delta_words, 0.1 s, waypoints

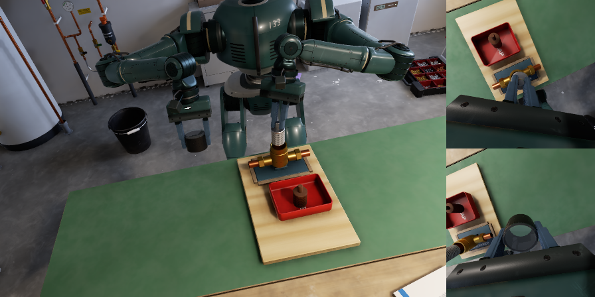R -157 575 675, 2 96 -29, -100 1 -4, 57. L 73 580 720, -19 93 -33, -88 -1 48, 12. Base. Camera 777, -10 67 74, 99 14 0

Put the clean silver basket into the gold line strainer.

R right 0 tipaway 0 close 12 L down 14 close 12 B500500500
